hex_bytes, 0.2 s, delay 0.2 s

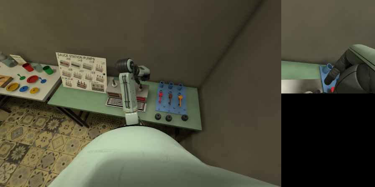R 2 625 531, 1 100 0, 71 -1 70, 9, tips 19 36 149, 21 76 150, 8 52 90, -13 48 80. Base. Head -8 56. Camera 848, 0 83 56, 100 0 0

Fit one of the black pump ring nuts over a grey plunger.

7F77FC6CE800800800EC7800800800800800800800800800800800800800800800800800
